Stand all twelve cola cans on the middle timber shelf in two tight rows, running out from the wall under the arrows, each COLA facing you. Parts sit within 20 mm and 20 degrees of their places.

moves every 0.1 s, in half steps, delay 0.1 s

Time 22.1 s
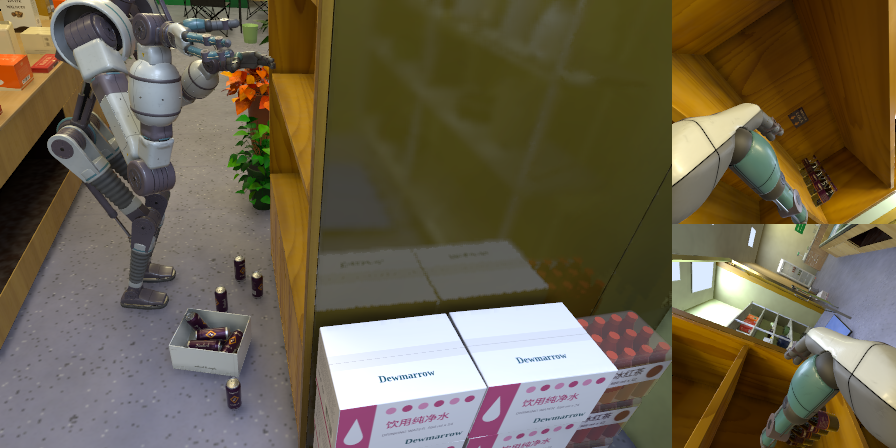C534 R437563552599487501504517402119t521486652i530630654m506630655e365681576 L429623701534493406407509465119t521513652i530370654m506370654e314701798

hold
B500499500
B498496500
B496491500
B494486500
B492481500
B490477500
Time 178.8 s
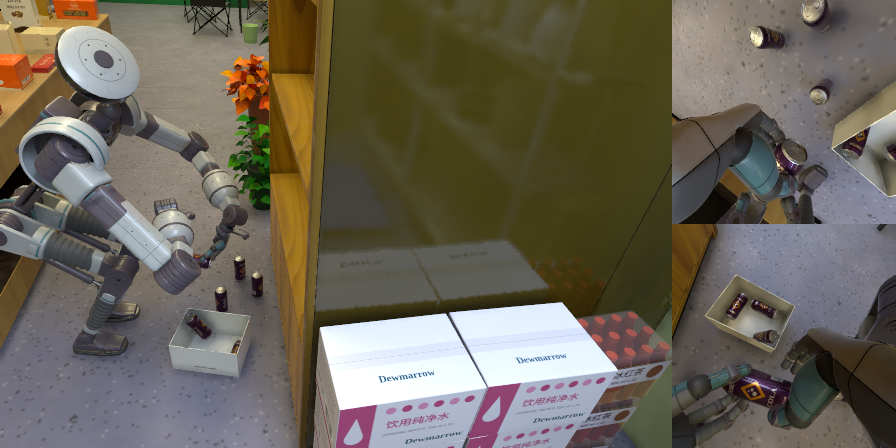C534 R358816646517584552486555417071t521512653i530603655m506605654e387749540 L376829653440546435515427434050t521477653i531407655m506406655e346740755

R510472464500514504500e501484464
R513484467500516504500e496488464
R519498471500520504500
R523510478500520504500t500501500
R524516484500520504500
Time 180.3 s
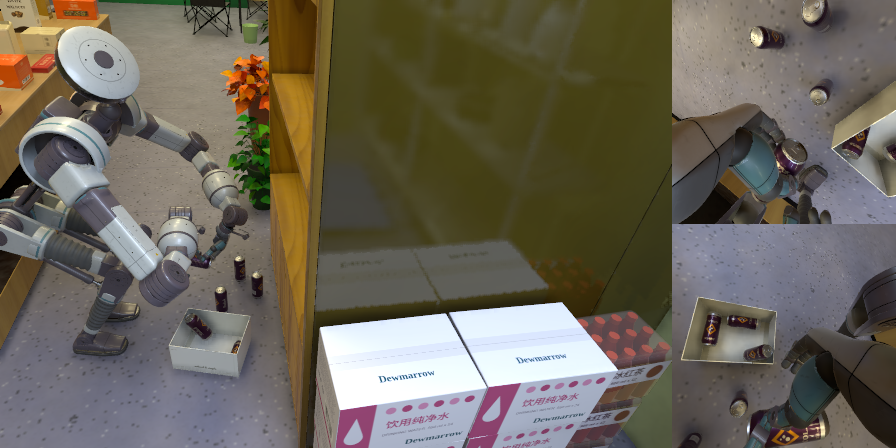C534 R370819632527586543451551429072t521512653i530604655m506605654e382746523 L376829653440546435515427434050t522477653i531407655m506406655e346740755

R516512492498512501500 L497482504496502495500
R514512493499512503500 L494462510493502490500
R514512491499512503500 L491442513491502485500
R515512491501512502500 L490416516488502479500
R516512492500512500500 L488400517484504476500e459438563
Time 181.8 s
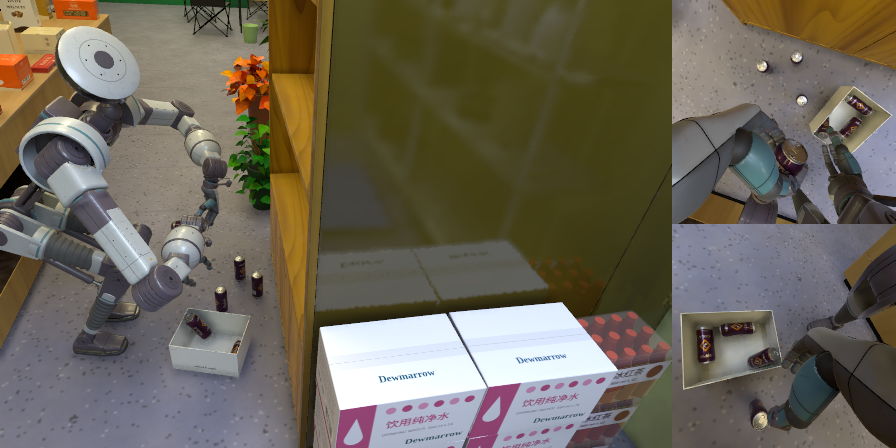C534 R379826627534587535434549443072t521512653i530604655m506605654e378748519 L372785661456551426484414451050t522477653i531407655m506406655e326713781

R512510492501510502500t500507500i500496500m500498500 L509410515491496485500
R516512488499512503500t500501500i500499500 L515386517489494481500
R516512488498512501500t500503500i500498500 L523384516490492483500
R516514488500512500500t500499500m500498500e498496492 L531388514493492486500
R516516486500512500500 L537390513495492489500
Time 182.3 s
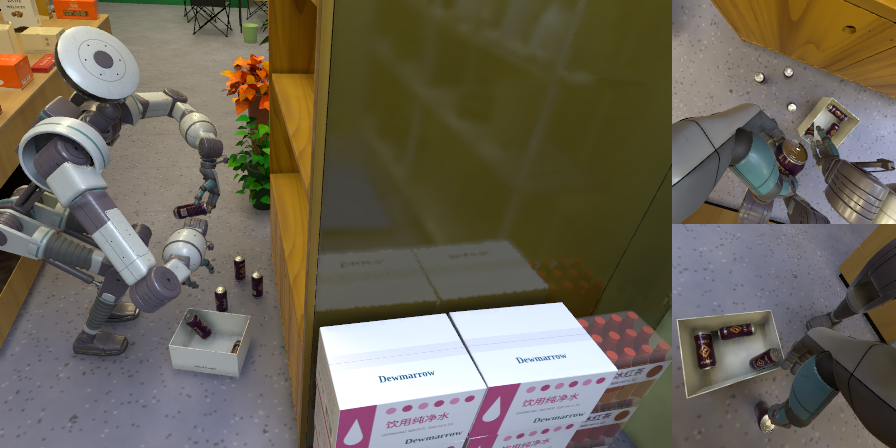C534 R383829624537588531428548449066t522516653i530601655m506602654e377748517 L378759664468551420473414456050t522477653i531407655m506406655e317698788

R517514485500512500500 L545390512496492491500e502456510
R517514485500512500500 L552392511497492493500e513464505
R516516483500514500500 L557396508499492494500e526476499
R516516482500514500500 L559398508500492496500e535484495
R516516482500512500500 L562400504500494496500
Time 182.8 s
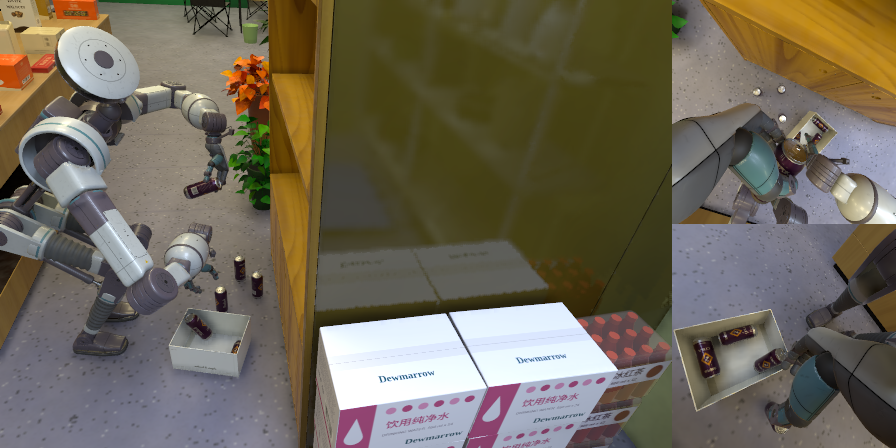C534 R387833620540588527423548458065t521515653i530601655m506601654e375747514 L391732667478552417470416455050t522477653i531407655m506406655e322690789

R516516482500512500500 L564400505501494497500
R517516481500512500500 L565400502501496497500
R517516479500512500500 L565400502500496496500t505469493
R516518477500512500500 L564400501499496494500
R516518477500512500500 L563398501499496494500e561480480
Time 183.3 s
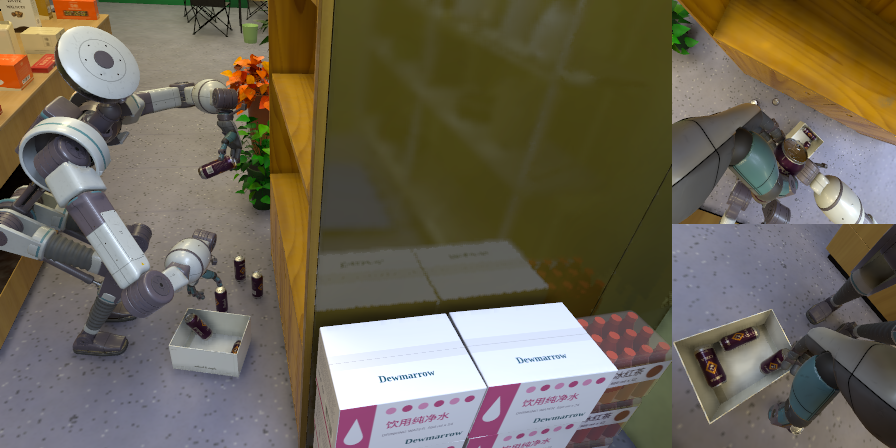C534 R391837615542588523419548465065t521515653i530601655m506601654e373747512 L406709668484554417469417453050t522477653i531407655m506406655e333688786

R516518477500512500500 L560396500499498494500e559474481
R515518475500512500500 L555396500498498492500
R515518475501512502500 L553394499498496490500
R517518474501512502500 L548392499495496489500
R517518474500512500500 L544390499494496487500
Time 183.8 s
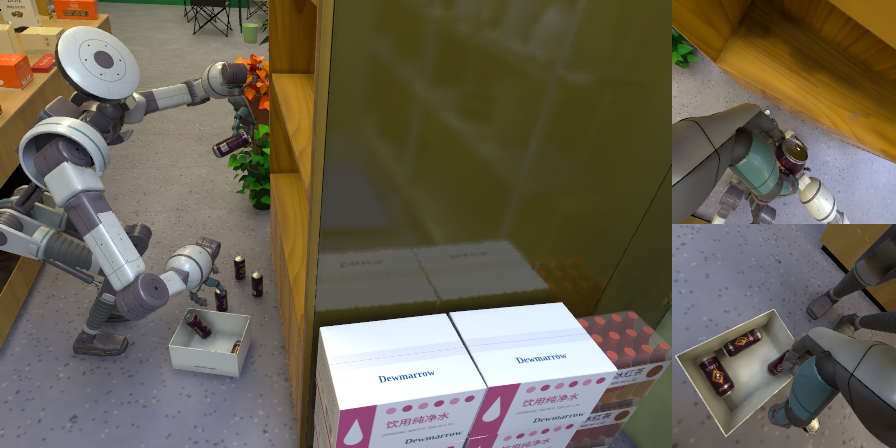C534 R395842609543588518415547475065t521515653i530601655m506601654e370747508 L421682668490554416464420452050t523477653i530407655m506407655e348683780

R515520475498512501500 L539390499493496486500
R515520475498512501500 L534386497494496483500e533460485
R515518475498512501500 L531386496493496481500e527458487
R513518476500512500500 L526384494493494481500
R513518476501512502500 L523384493493492481500
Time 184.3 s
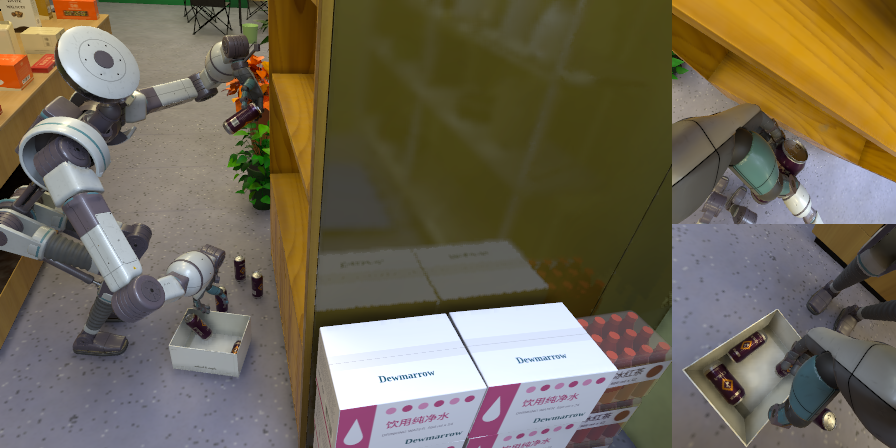C534 R400847602544589513413546483065t521515653i530601655m506601654e368747506 L430654667500550414455423455050t523477653i530407655m506407655e358673775

R513518476499512503500 L523384492496490478500
R515518475499512503500 L523388492497488475500
R514520478498512501500 L527394487501486473500
R514518478498512501500 L533400485502484472500e526446476
R513518481499512503500 L541414483507482472500
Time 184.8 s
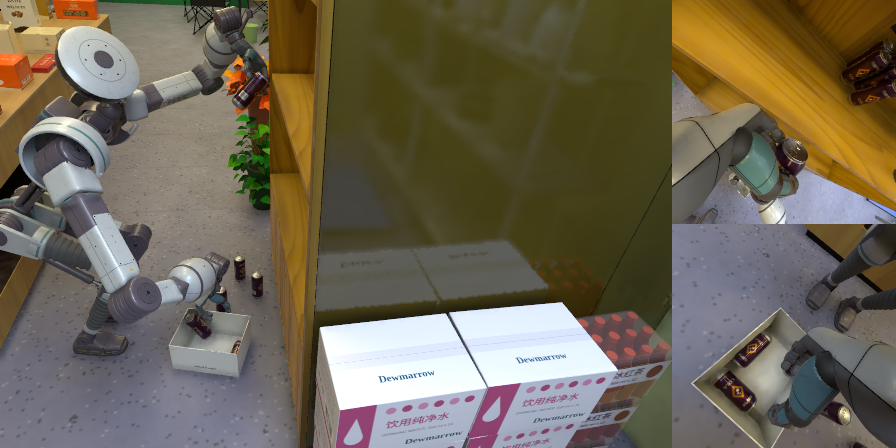C534 R403852596544589507411545492065t521515653i530601655m506601654e366747504 L438625665519547414444433451050t523477653i530407655m506407655e366662770

R513518481499512503500 L547428482511480471500
R513520481499512503500 L555448481513478472500
R513518481498510501500e501498497 L563466479515476471500
R513516481498512501500 L569484478520476473500
R513516481498512501500 L572494479521476475500t503470493m500511497
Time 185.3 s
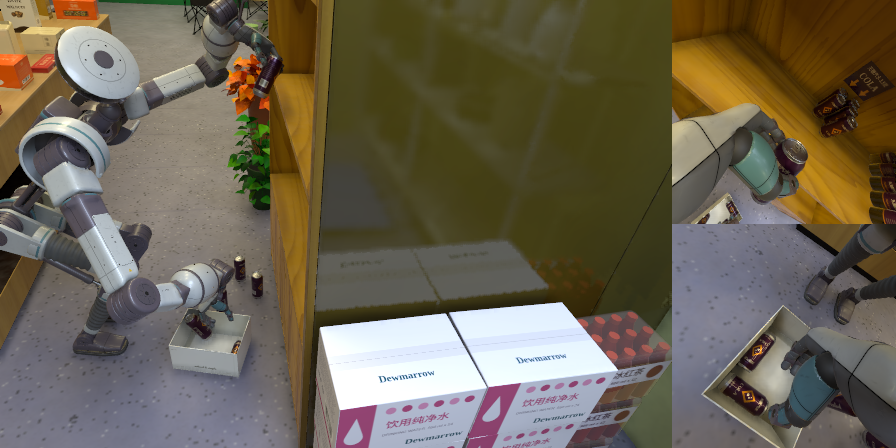C534 R407856591543590502410543501065t521515653i530601655m506601654e365748504 L452611661545549425440455434050t523477653i530407655m506407655e374650761

R511520481499512503500 L574506478521474475500e529476464
R512520483499510503500 L576514478524474475500
R510520489501508502500 L577518479525476477500
R509522491500506500500 L577520479523478478500
R506526493 L579522485521480479500e534494455
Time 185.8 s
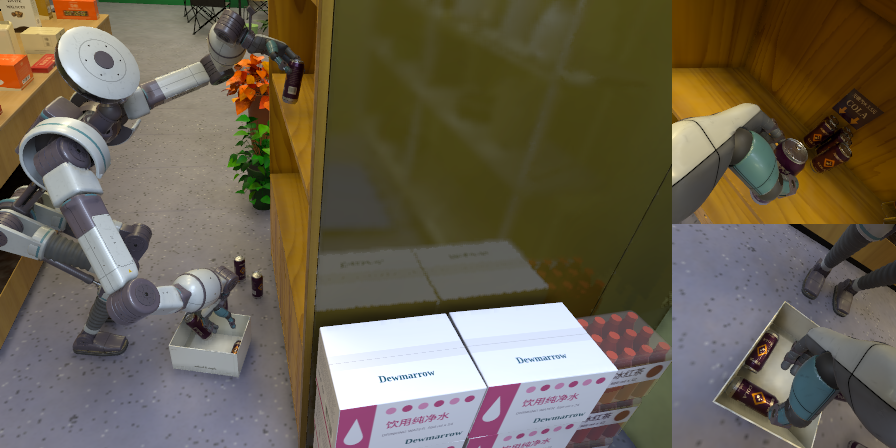C534 R409861587541591498409541509065t521515653i530601655m506601654e365749504 L472612656569550447449482416050t522477653i530407655m506407655e383644751

R505526496 L582520490518482483500e530494460
R503526496 L583514498514486487500e524496467
R502526499 L579512503509490491500e523502469
R502524499 L569510510506494495500e518502476
R503516501 L557506508e514506482
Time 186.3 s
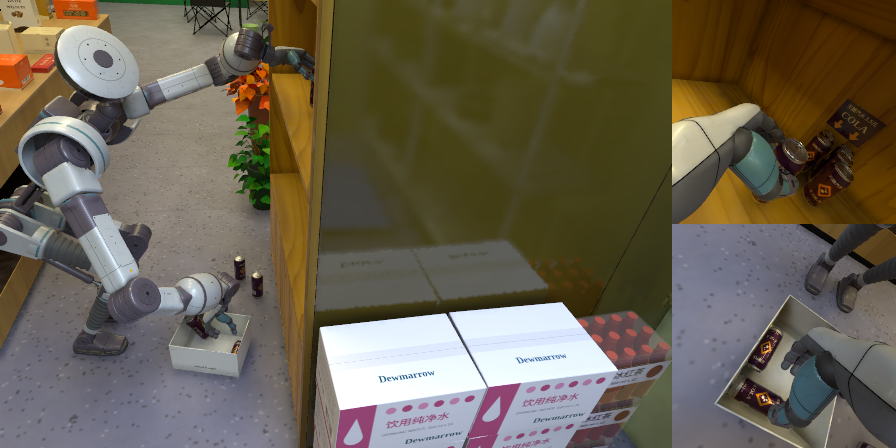C534 R410869586541591497409541510065t521515653i530601655m506601654e364752507 L495616656580548463459499409050t522477653i530407655m506407655e391643740

R504510500500502500500 L542500509e508504489
R501506502 L528500507e506504493
R500504500 L513502505e503502496
hold
hold
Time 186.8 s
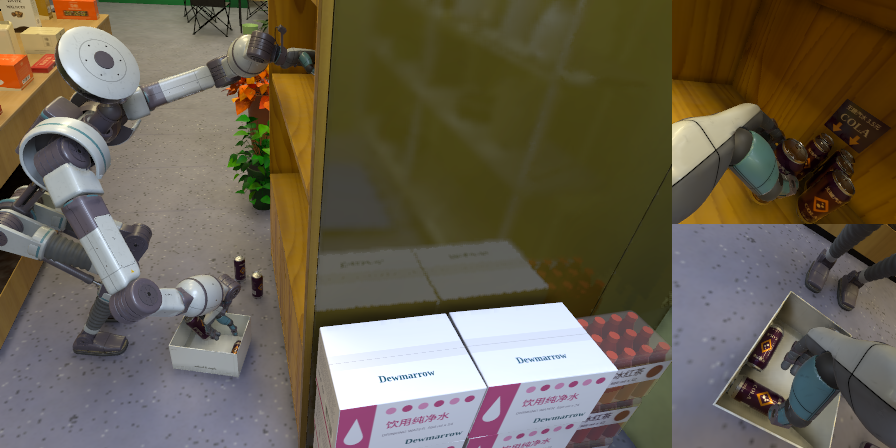C534 R411870586541591497410541511065t521515653i530601655m506601654e364752508 L501616657580547464459500409050t522477653i530407655m506407655e392643739

hold
R500500500
hold
R500508500 L504500500
R502524499 L515504499
R501546497499498498500 L532510498t502469493
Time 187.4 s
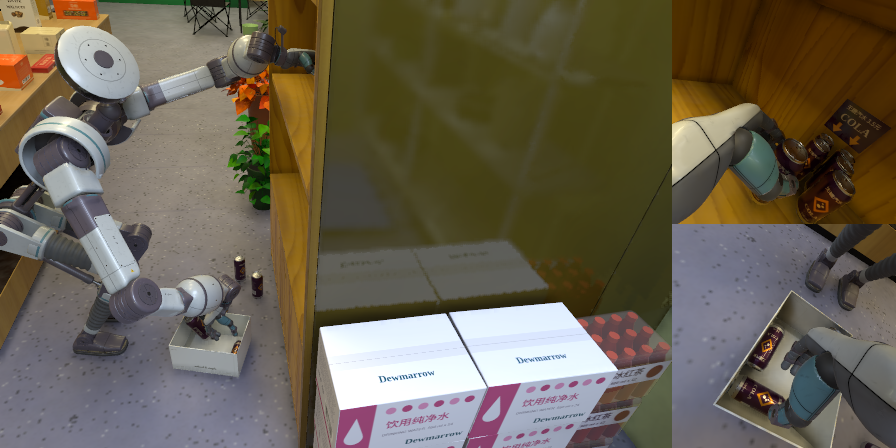C534 R411872586541591497410541511065t521515653i530601655m506601654e364752509 L502616657580547464459500409050t522477653i530407655m506407655e392644739

R503564496 L548512495e513504481
R504572498501498497500 L558512492499500498500e517504474
R506570499 L558508488e519502469
R504564500 L551508487e519504469
R506554499 L543506488e516504473
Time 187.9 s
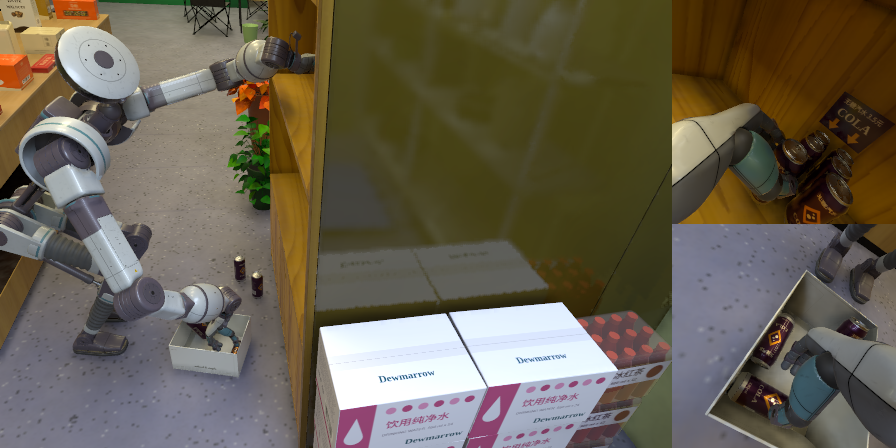C534 R412888585542591497410542510065t521515653i530601655m506601654e363758517 L515620655580547463459500409050t521477653i530407655m506407655e396645733

R504542498 L532510492e511506481
R503530501 L520508495
R496520500 L508506498
R486510502 L503504501
R477504502 L501504502
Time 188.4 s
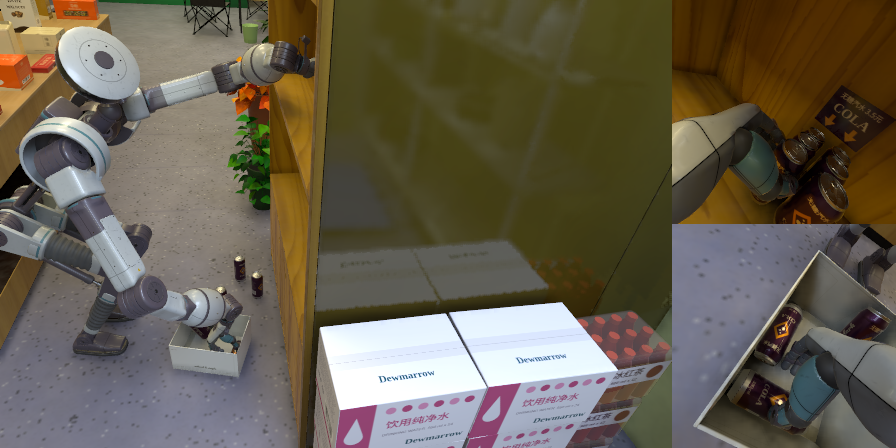C534 R413897585543590497410543510067t521514653i530601655m506601654e363763523 L521622653581547463459500409050t522477653i530407655m506407655e399646728

R472504502t500503500
R470504503
R470504503t500505500
R474502501t500505500
R478498501t500506500 L502504499
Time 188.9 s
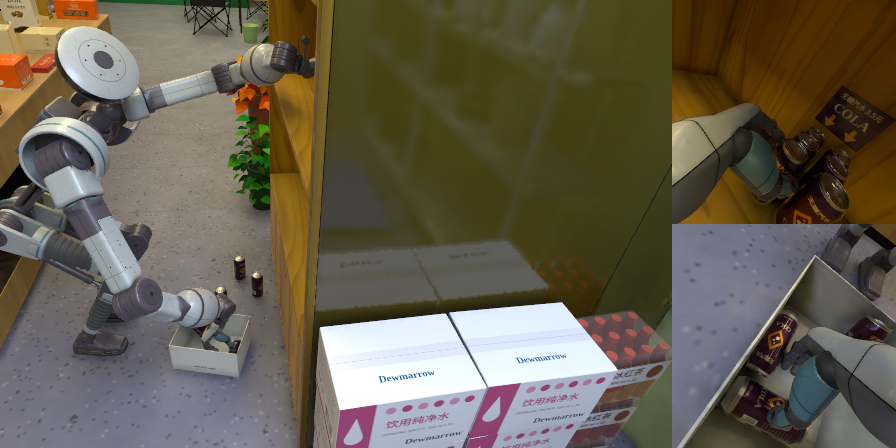C534 R406897586543590497410543510068t521512653i530601655m506601654e360763521 L521622654581546463459500409050t522478653i530407655m506407655e399646728

R485490501t500506500
R494482501
R506470499t500501500e511482486
R519456498t500498500
R527446496t500497500
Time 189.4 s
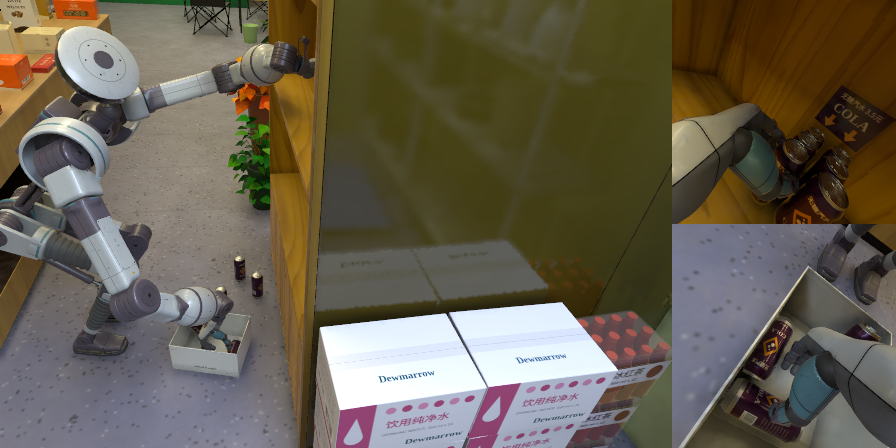C534 R405892586543590498410543510063t522518653i530601655m506601654e359762518 L521622653581546463459500409050t523478653i530407655m506407654e399646728

R530442497499500498500
R530448497
R523460498
R517474499
hold
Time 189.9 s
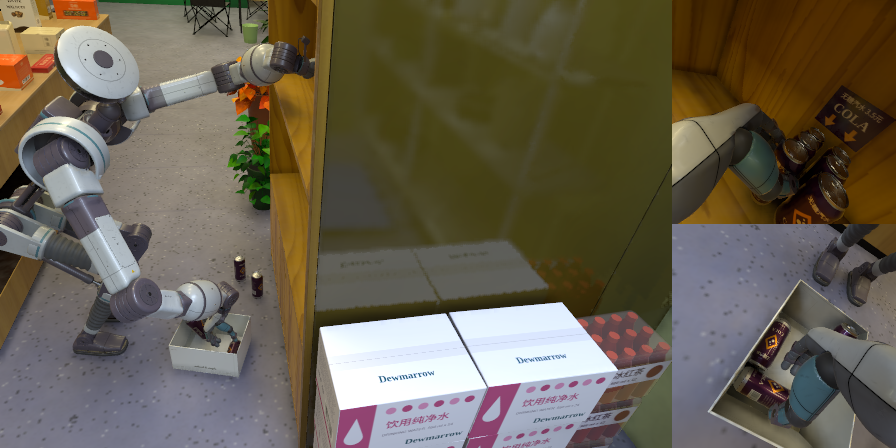C534 R412879585544590497411544510065t521516653i530601655m506601654e363755512 L521622653581546463459500409050t523478653i530407655m506407654e399646728

R502498499
hold
hold
L500500500
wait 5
Lt501469492
L500500500
R500502500t500498500i500502500m500502500 Lt500478495i499514497m500507498
R497510499 Lt500494499i500504499m500502499
R494522501m500501500 Lt501500500i500499500m500499500
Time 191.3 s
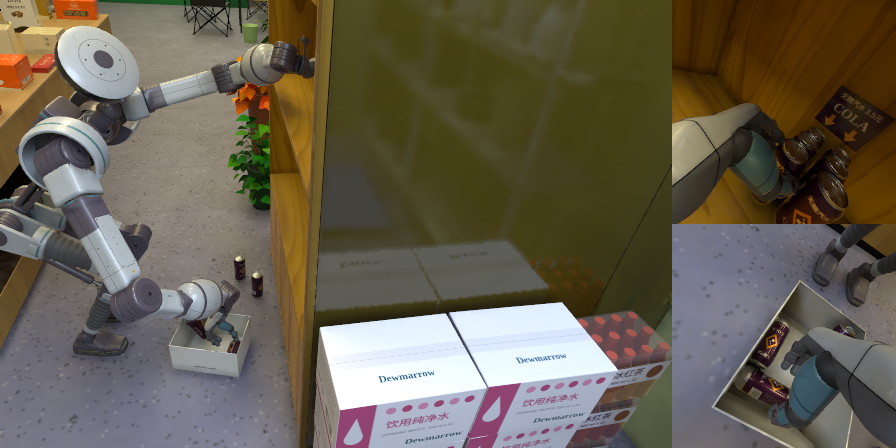C534 R412879585544590497411544510066t521515653i530601655m506601654e363755512 L521622653581546463459500409050t522478653i530407655m506407654e399646728

R494538501497500499500 Lt501500500
R496550500 Lt501500500i500499500m500499500
R502554499 Li500499500m500499500
R507554497 Lt500502500i500497500m500496500
R511548499 Lt499505500i500494500m500495500
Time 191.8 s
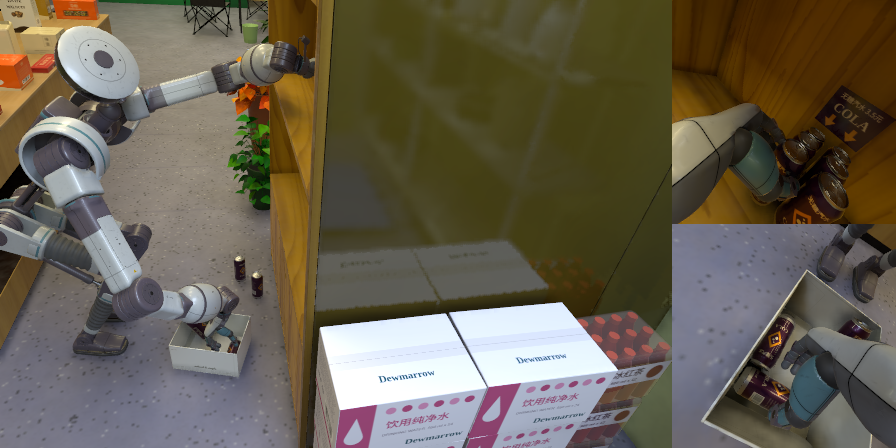C534 R412890585544590496411544509068t521514653i530603655m506602654e362760519 L521622653581546463459500409055t523480653i530405655m506405654e399646728

R513542498 Lt499505500i500496500
R513532500 Lt499503500
R511524499498500501500 Lt499500500
R509516500 Lt499498500i500501500
R506510499
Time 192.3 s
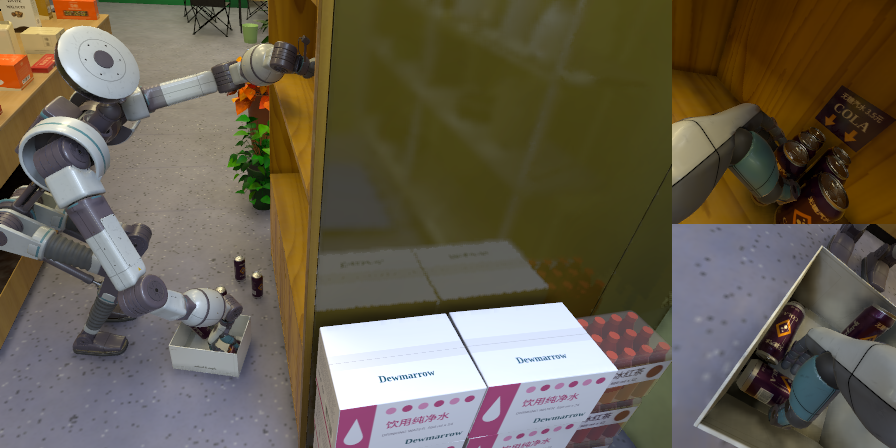C534 R414898585544590496411544509068t521514653i530603655m506602654e363763526 L521622653581546464459500409064t522485653i530400655m506400654e399646728

hold
R500502500
hold
hold
R503506501t500503500i500498500m500498500
R506512499t500506500i500494500m500495500
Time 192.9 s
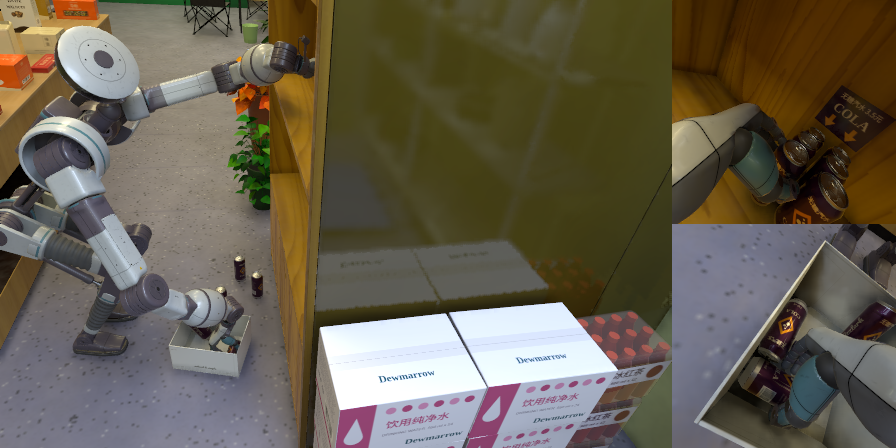C534 R415900584544590495411544509068t521514653i530602655m506602654e363764528 L521622653581546463459500409062t521483653i530401655m506400654e399646728

Rt500509500i500491500m500492500
Rt500505500i500490500m500490500
Rt500498500i500490500m500489500
R500502500t500504500i500498500m500501500
Rt501519498i500493499m500500499
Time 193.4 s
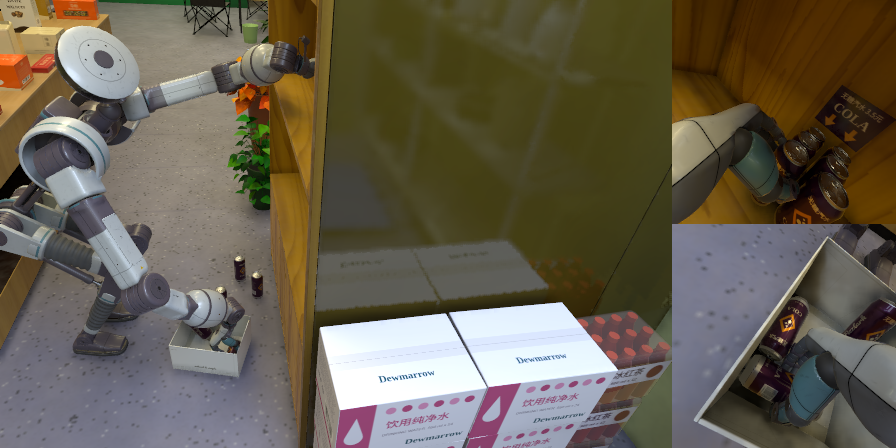C534 R416901584543590495410544509054t521516653i530591655m506591655e363764529 L521622653581546463459500409062t521483653i530401655m506400654e399646728

Rt502532494i500488497m500498498
R500500500t502531493i500484496m500493497
R498492501t503532493i500479496m500488498 L495500504
R497480504t503530493 L488498508
R500462504i499478495 L476492514
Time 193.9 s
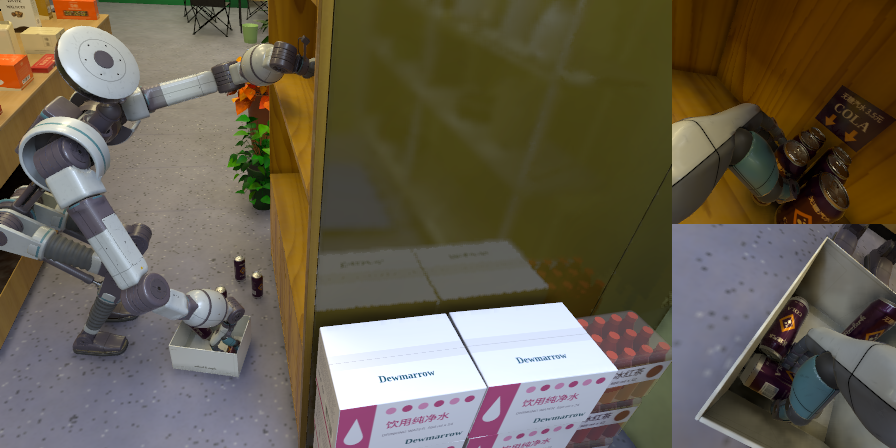C534 R416900585543590495410544509051t521522653i530593655m506594655e363764528 L520622654581546464459500409062t521484653i530401655m506400654e398646729

R501446506m500488497 L463484515
R502428508 L452478520500502500500
R500416509e514466454 L442474523498504501500e473490541
R501408511e515464453 L433474523496508502500e467492551
R502404513e514466456 L429476523494512501500e462500555
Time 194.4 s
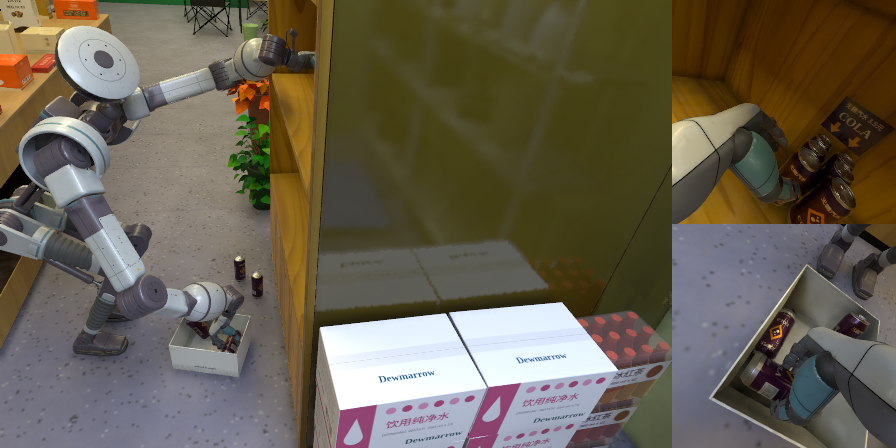C534 R416882587544590495411544509051t521522653i529593655m505593655e365757517 L507616659580546461457499410062t521483653i530401655m506400654e393645739

R501404511e512468459 L424482518490518502500e460512561
R502402513e511466462 L423484514488522503500e457516563
R500406513504500498500e507468463 L417488511486526504500e454520562
R498408514505500497500e504470461 L413492508486528504500e451522561
R494414516510500493500e496470458 L410496505486526507500e450522559
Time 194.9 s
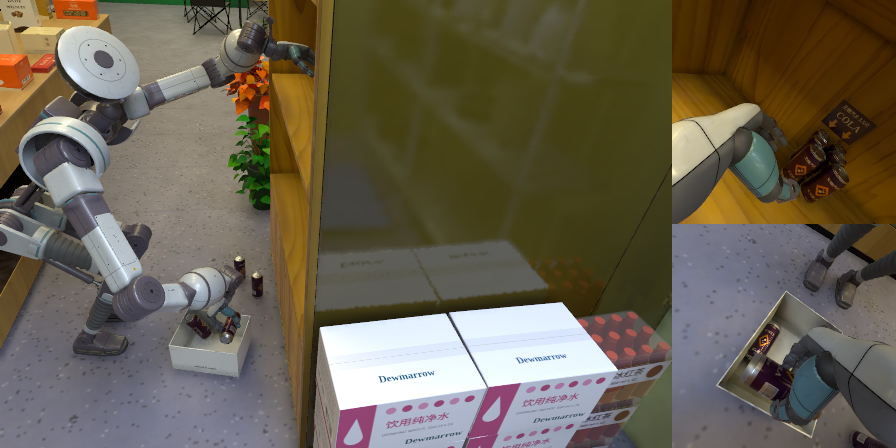C534 R415860590545589497411545509051t521522653i529593655m505593655e367750509 L489613662571543445443491419062t521483653i530401655m506400654e384648751

R490420520515502489500e485472454 L409498503488524508500e452520553
R488426521521504483500e473474448 L405500501488522508500e454516548
R485430525526506481500e465478446 L404502499490520507500e452516545
R485432529530506479500e461480445 L405508501491518509500e453514542
R488430535533508480500e459482451 L409514503492516511500e453514540
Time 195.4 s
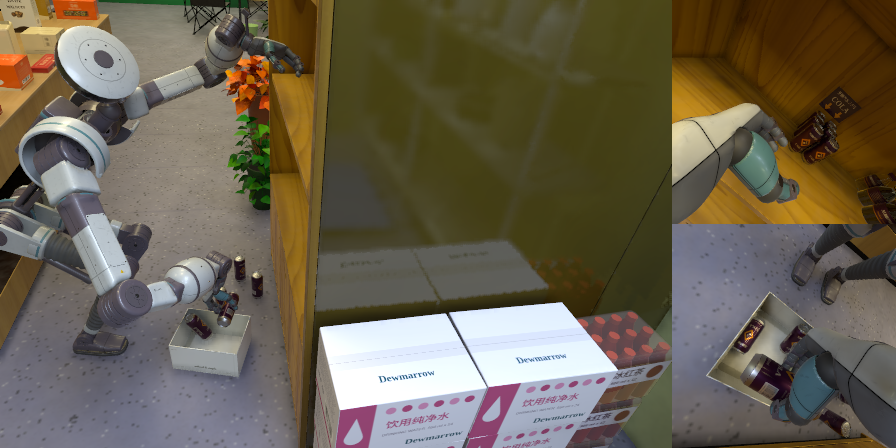C534 R412840596555583509417553520051t521522653i529593655m505593655e363743496 L465613661558540429430480432062t521483653i530401655m506400654e372653764

R492426539532512483500e463486460 L414524510493514512500e451516541
R501422544529514486500e473488471 L420532513494512512500e446518541
R510418549527516492500e487494486 L428544521495512513500
R518414558526518499500e503498501 L437554530496510515500
R524412564522520505500e518504516 L445564539496508515500
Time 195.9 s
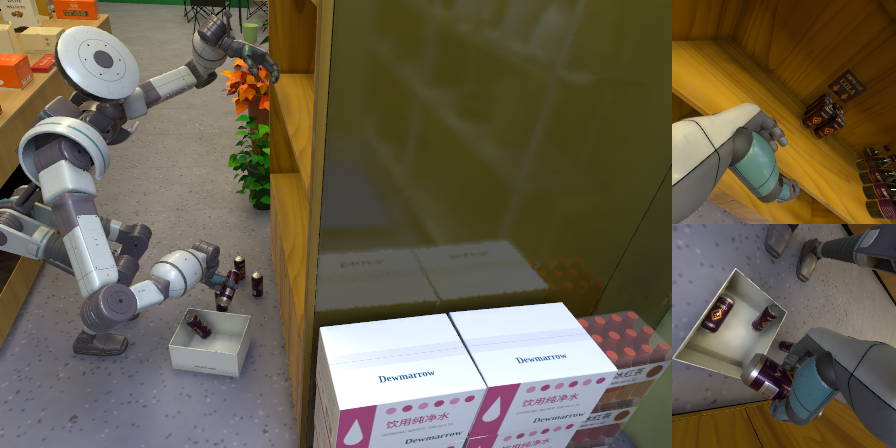C534 R413818609566572522428553546051t522522653i529593655m505593655e356740488 L442623665545541421426468441062t521483653i530401655m506400654e355659777

R527410571519518511500e532508529 L452568545498508514500
R528412573518516514500e540508539 L458572546499506516500
R525412577517514516500t501531493m501489497e545508545 L463574548500504518500
R521412577517512516500e546508547 L466574549500502518500
R515412579517510516500e546508551 L466574549501502517500
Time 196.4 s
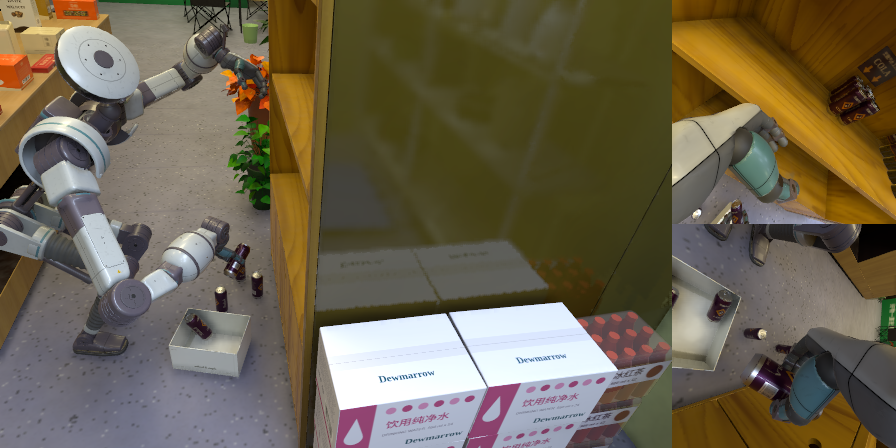C534 R419798626561576524430537561051t522522653i529593655m506593654e363742495 L432639676537544418428458445062t521483653i530401655m506400654e339664785

R511412579517510516500e542508551 L468576548502500519500
R504412578516512515500e541510554 L471578547503500521500
R501410577514512511500e538510553 L474580543501498522500
R496410575514514511500e537510555 L478582542501498522500
R493406574513516509500e536508558 L479582539501496522500
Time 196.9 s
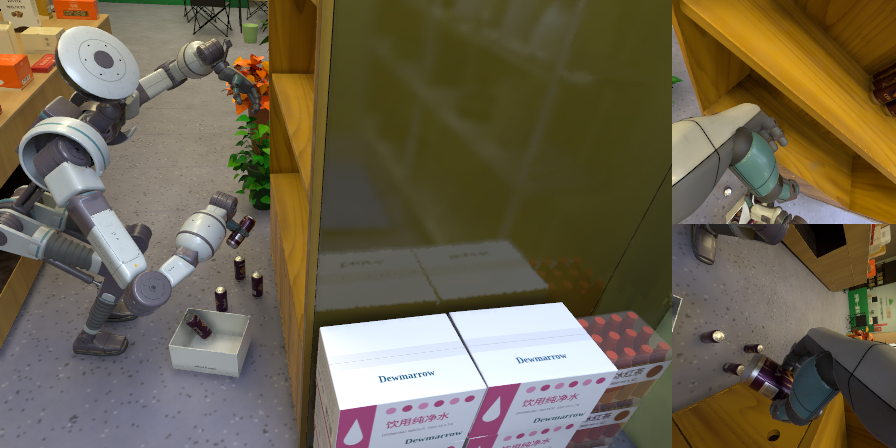C534 R420773648553580529434518573051t522522653i529593655m506593654e376744512 L424662689529551419438446444062t521483653i530401655m506400654e316668792

R486408573512516507500e534510563 L479586536501496522500
R483404572512518506500e537508569 L480586534501496522500
R480406571509520505500e538506575 L482588533501496522500
R480404569506522504500e538502581 L484588532503496521500
R479404568506522504500e540498589 L486588531502494519500
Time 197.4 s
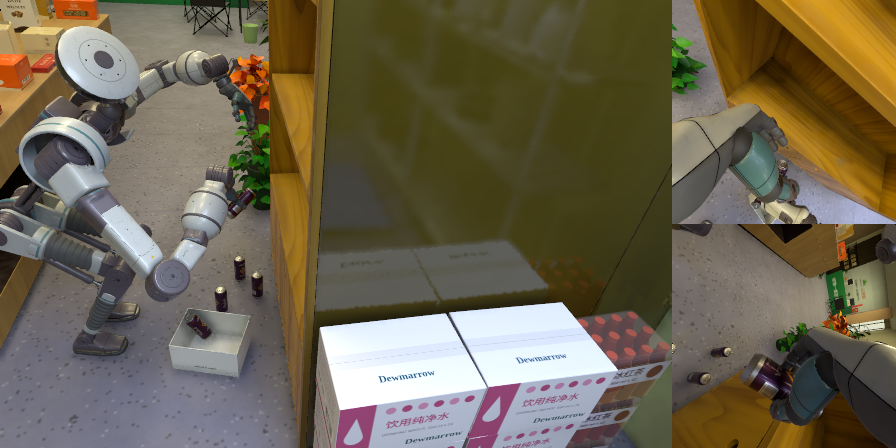C534 R416752664553580527445508583051t522522653i529593655m506593654e384746526 L419682697523555420449436442062t521483653i530401655m506400654e307669793

R475408565505522502500e540494589 L487586528500494520500
R475414560504522500500e538490590 L488582526500494520500
R478426552504518500500e534488581 L491568522501496517500
R482440542503514501500e528488569 L492556517502498513500
R487456528502512499500e519490551 L494540512500498509500
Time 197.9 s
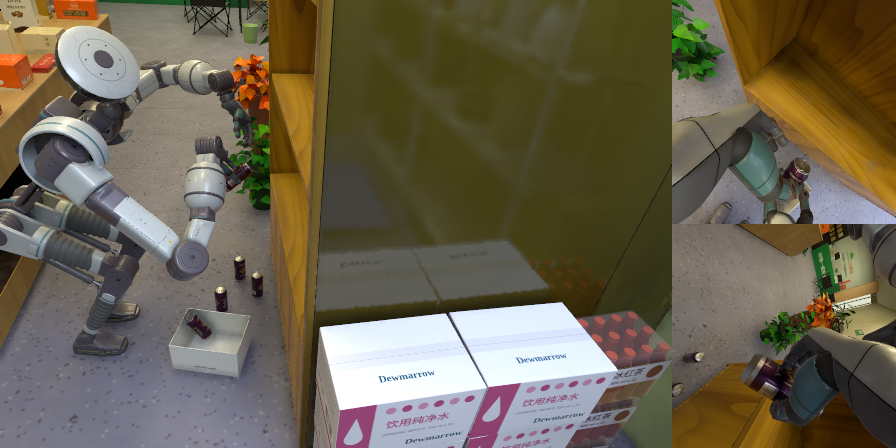C534 R410730680556581520462503592051t522522653i529593655m506593654e395744552 L416704704516559421463429440062t521483653i530401655m506400654e302670794

R492468519502508499500 L494528507501498506500
R495484509 L497512504
R499494503 L500504500
hold
hold
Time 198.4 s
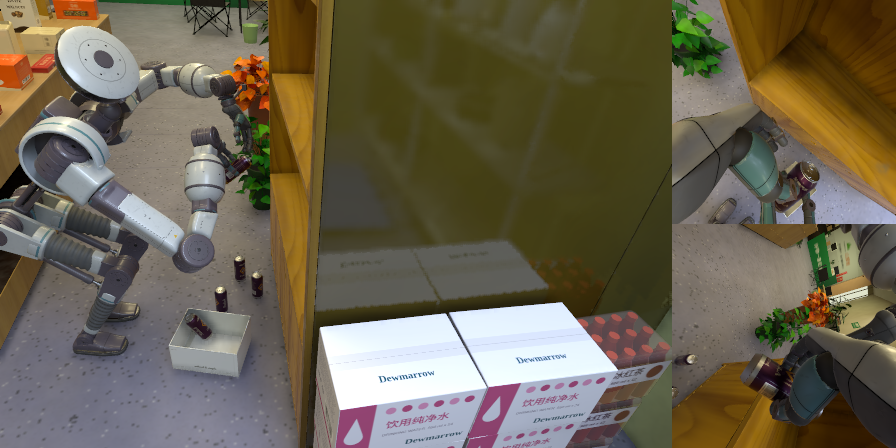C534 R409726683557580519466503594051t522522653i529593655m506593654e396742557 L416708705515560421466428439062t521483653i530401655m506400654e301670794

L500504491501500502500t500502500i500498500m500498500
L504510480t500505500i500495500m500495500
L508522465504500503500
L511532453504498505500
L511538444
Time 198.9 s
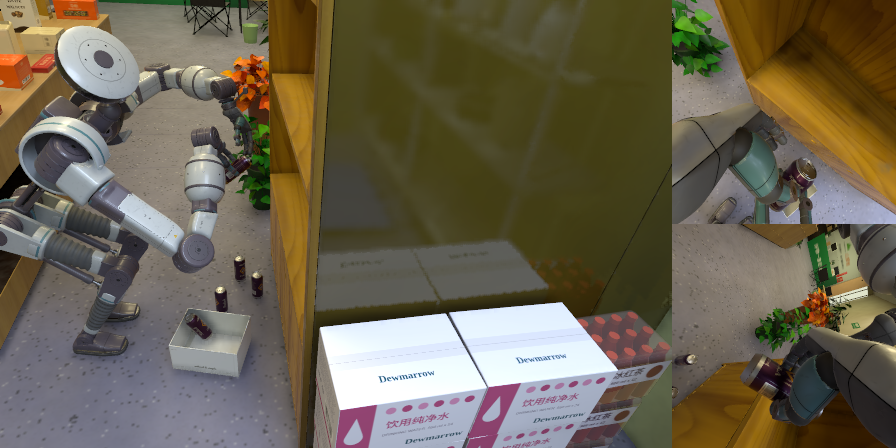C534 R409726683557580519465503594051t522522653i529593655m506593654e396742556 L417712699514561422468429438071t521488653i530396655m506396654e308673793

L512540446
Rt500531493 L509536454501500502500
L506528462
L503520474
L501512484
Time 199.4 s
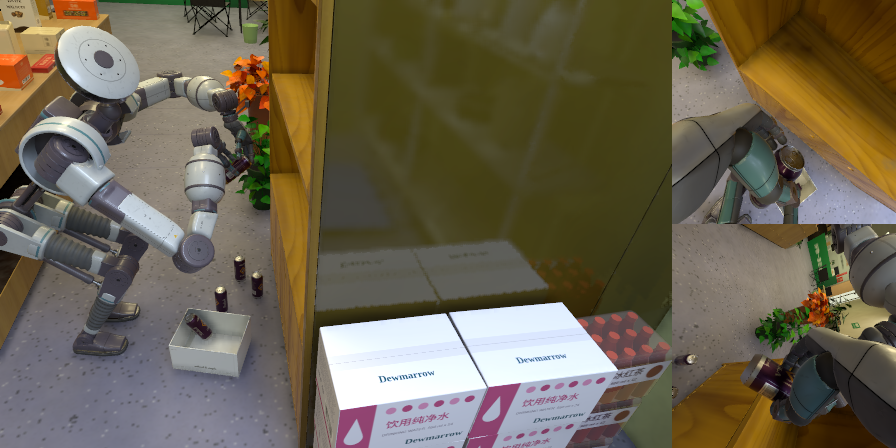C534 R409726683557580519465503594051t521522653i529592655m506593654e396742557 L419720687514562423469429437072t521488653i530396655m506396654e319679791

L501504493
hold
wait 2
Lt500496500i499504500m500503500
Lt500492500i499507500m500507500
Lt500489500i500510500m500510500
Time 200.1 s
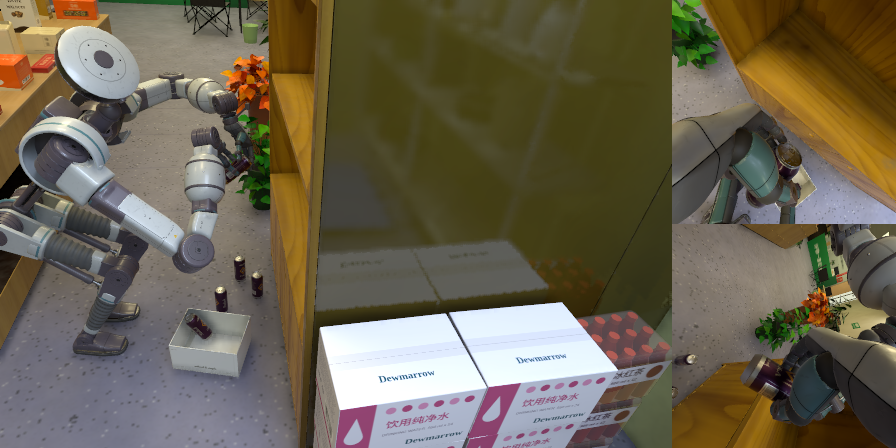C534 R409726683557580519465503594051t521522653i529592655m506593654e396742556 L419720687514562423469429437068t521486653i530398655m506397654e320680791

Lt500489500i500511500m500511500
Lt500490500i500511500m500511500
Lt500497499i500502499m500500499
Lt502485497i500508498m500503498
Lt503473494i500514497m500506498
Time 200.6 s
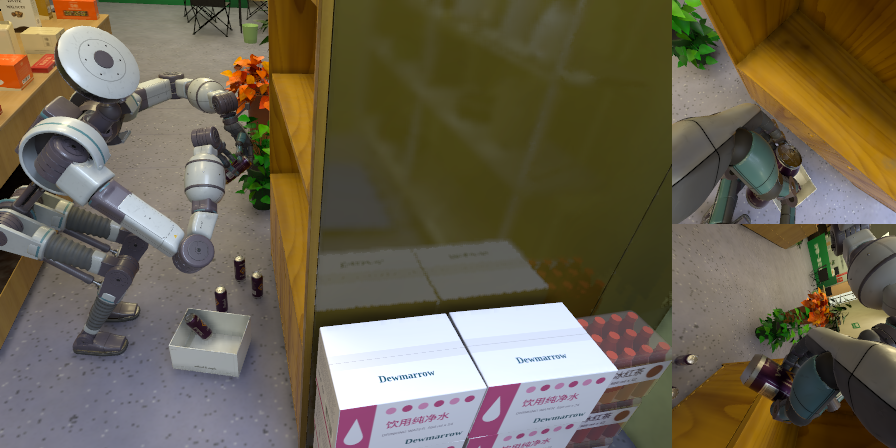C534 R409726683557580519465503594051t521522653i529592654m506593654e396742556 L419720687514562423469429437052t521480654i530408655m506407655e320680791

Lt503471494i500517497m500509498
Lt502470493i499520496m500512498
Lt502470493
hold
Rt503531493i500480496 Li500520496
Rt501516498i500490499m500494499
Rt499500500i499500500m500499500 L500498500
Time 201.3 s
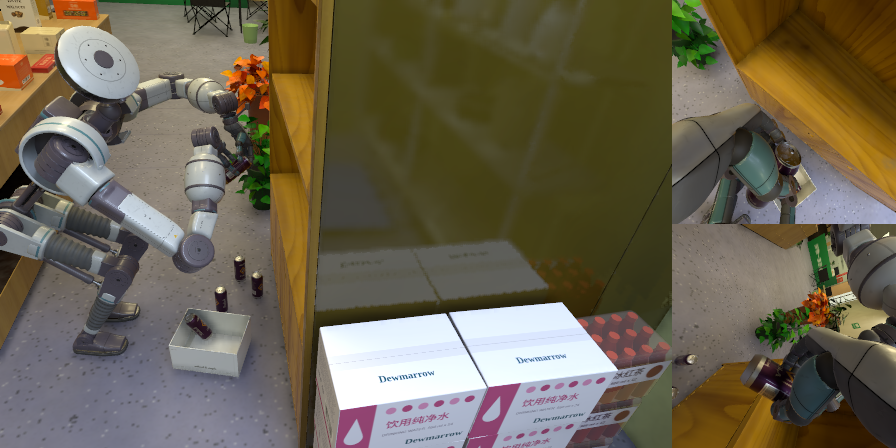C534 R409726683557580519465503594051t520522653i530592655m506593655e396742556 L419720687514562423469429437049t521478653i530409654m505407654e320680791

R500496500t500499500i499500500m500501500 L500496500
R500494500i500501500 L500494500
R500494500t500500499m500501500
R500494500i500501500m500501500 L500496500
R497494499t500496500i500505500m500505500 L500496500
